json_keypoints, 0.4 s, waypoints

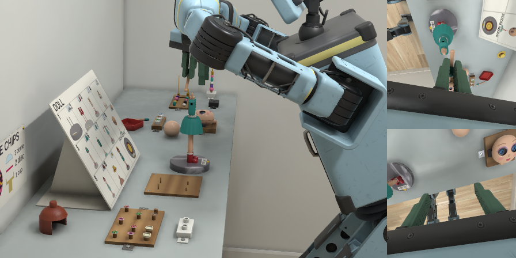R 419 -229 221, -3 3 -100, -6 -100 -3, 80. L 446 8 286, 7 -20 -98, 95 -29 12, 9. Base. Camera 274 1758 657, 8 -95 -29, -99 -10 4
{"right": {"points": [422.7, -232.9, 340.4, 421.5, -179.4, 221.9, 415.9, -279.4, 219.2]}, "left": {"points": [437.5, 31.2, 403.6, 459.2, 3.5, 288.0, 431.9, 12.0, 284.4]}, "base": [0.0, 0.0, 0.000]}

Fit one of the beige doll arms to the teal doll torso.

{"right": {"points": [413.3, -228.4, 321.1, 414.1, -178.2, 201.1, 414.5, -278.4, 201.1]}, "left": {"points": [434.2, 59.7, 363.5, 444.9, 55.3, 243.6, 424.7, 56.2, 243.5]}, "base": [-0.1, 0.0, 0.000]}
